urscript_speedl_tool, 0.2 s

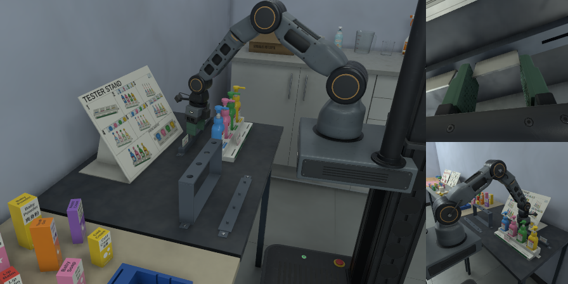R -55 558 1270, -10 99 5, 46 0 89, 53. Base. Camera 609, 1 44 90, 100 -2 0

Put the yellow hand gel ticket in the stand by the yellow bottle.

speedl(in_tool([0.000, 0.000, 0.000, 0.00, 0.00, 0.00]), a=5)
rq_move(136)
set_base([0.000, 0.000, 0.00])
